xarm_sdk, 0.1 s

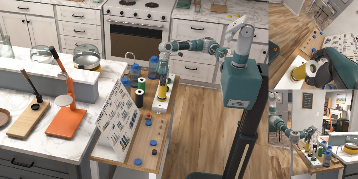R 431 -234 1044, 1 1 -100, 7 100 1, 46, tips 15 13 124, 24 75 126, 7 75 126, -10 43 56, -22 42 51. Base. Camera 415 1377 2185, 10 -79 -60, -99 -14 2
arm.set_servo_cartesian([431.3, -234.0, 1043.8, 179.6, 0.3, 176.2])
arm.set_gripper_position(409)
arm.move_thumb(15.3, 13.4, 124.5)
arm.move_index(24.3, 74.6, 125.6)
arm.move_middle(6.6, 74.6, 125.6)
arm.move_ring(-9.7, 42.5, 55.9)
arm.move_little(-21.9, 41.9, 50.5)
base.move(0.0, 0.0, 0.0)

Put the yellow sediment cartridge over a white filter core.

arm.set_servo_cartesian([431.3, -234.8, 1041.1, 179.6, 0.3, 176.2])
arm.set_gripper_position(280)
arm.move_thumb(17.0, 36.4, 120.5)
arm.move_index(22.7, 62.2, 123.4)
arm.move_middle(6.3, 62.3, 122.2)
arm.move_ring(-9.8, 42.3, 56.2)
arm.move_little(-21.3, 41.1, 51.2)
